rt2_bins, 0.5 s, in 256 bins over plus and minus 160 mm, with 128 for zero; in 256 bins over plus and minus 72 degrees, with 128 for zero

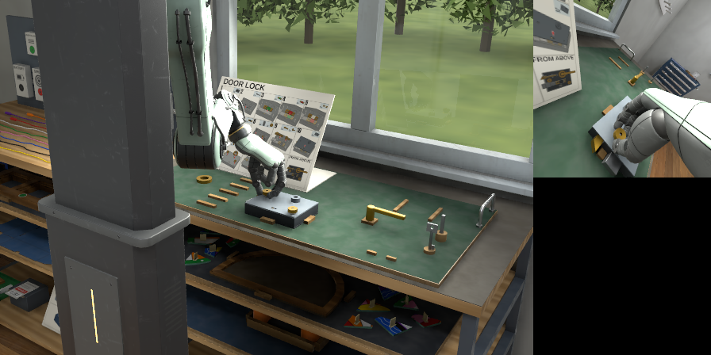R 538 113 64, 1 0 -100, 24 -97 0, 15, tips 18 37 148, 31 72 150, 7 70 150, -13 51 67. Base. Camera -799 -758 735, 78 51 -37, 55 -83 1

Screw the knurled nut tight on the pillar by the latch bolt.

0 128 128 129 127 128 104 254 129 128 128 128 127 127 128 128 128 128 129 128 128 128 128
